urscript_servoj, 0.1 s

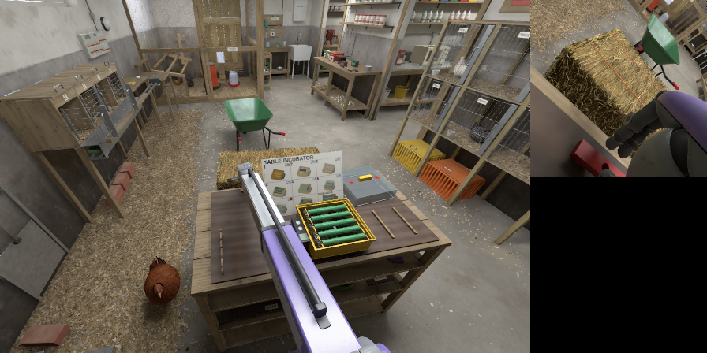R joints 0 82 315 -12 -46 8, 950 -16 896, -1 -11 -99, 100 -9 0, 21, tips 15 30 121, 24 66 123, 7 67 123, -9 31 78, -18 32 70. Torso joints 704. Base. Camera 40 146 1696, 75 -23 -62, -29 -96 0
servoj([-0.0013, 1.4371, 0.315, -0.2033, -0.8037, 0.1475])
rq_move(198)
set_thumb([0.015, 0.030, 0.121])
set_index([0.024, 0.066, 0.123])
set_middle([0.007, 0.067, 0.123])
set_ring([-0.009, 0.031, 0.078])
set_little([-0.018, 0.032, 0.070])
set_torso([0.704])
set_base([0.000, 0.000, 0.0000])

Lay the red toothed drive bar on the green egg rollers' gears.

servoj([-0.0014, 1.4172, 0.317, -0.2080, -0.7841, 0.1539])
rq_move(192)
set_thumb([0.015, 0.029, 0.122])
set_middle([0.007, 0.066, 0.122])
set_ring([-0.009, 0.031, 0.077])
set_little([-0.018, 0.032, 0.071])
set_base([0.000, 0.000, 0.0001])
